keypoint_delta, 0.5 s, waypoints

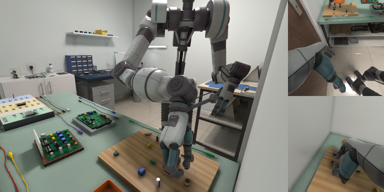R 118 328 323, 22 94 -26, -70 -3 -72, 5, tips 24 40 133, 26 76 135, 9 54 92. L 448 326 838, -22 88 42, 33 -34 88, 119, tips 21 14 152, 30 -130 154, 6 -130 154. Base. Camera 376, 1 31 95, 100 -2 0

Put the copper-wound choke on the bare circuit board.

R509512486500499501500499501t500500500i500500500m500501499 L500500500t500500500i500500500m500500500 B500500500
